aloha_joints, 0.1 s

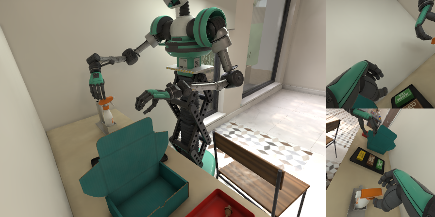R joints 50 30 -43 75 75 -73 -41, 551 -120 240, -3 1 -100, 40 92 0, 42, tips 15 18 124, 21 75 125, 4 75 125, -13 76 122, -27 78 110. L joints -15 22 -1 116 40 -18 -19, 494 210 242, 68 -19 -71, -68 20 -71, 30, tips 15 -24 125, 21 -69 125, 4 -69 125, -13 -69 121, -27 -71 109. Torso joints 426. Base. Camera 847 852 571, -54 -73 -42, -78 62 -7
[-0.257, 0.381, -0.015, 2.023, 0.694, -0.309, -0.336, 0.31, 0.015, -0.024, 0.125, 0.021, -0.069, 0.125, 0.004, -0.069, 0.125, -0.013, -0.069, 0.121, -0.027, -0.071, 0.109, 0.866, 0.516, -0.746, 1.300, 1.306, -1.268, -0.716, 0.44, 0.015, 0.018, 0.124, 0.021, 0.075, 0.125, 0.004, 0.075, 0.125, -0.013, 0.076, 0.122, -0.027, 0.078, 0.110, 0.426, 0.000, 0.000, 0.000]

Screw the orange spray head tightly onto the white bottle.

[-0.257, 0.383, -0.015, 2.022, 0.697, -0.308, -0.336, 0.31, 0.015, -0.024, 0.125, 0.021, -0.069, 0.125, 0.004, -0.069, 0.125, -0.013, -0.070, 0.122, -0.027, -0.072, 0.109, 1.022, 0.374, -0.780, 0.950, 1.466, -1.505, -1.271, 0.43, 0.015, 0.020, 0.124, 0.021, 0.075, 0.125, 0.004, 0.075, 0.125, -0.013, 0.074, 0.122, -0.027, 0.078, 0.109, 0.426, 0.000, 0.000, 0.000]
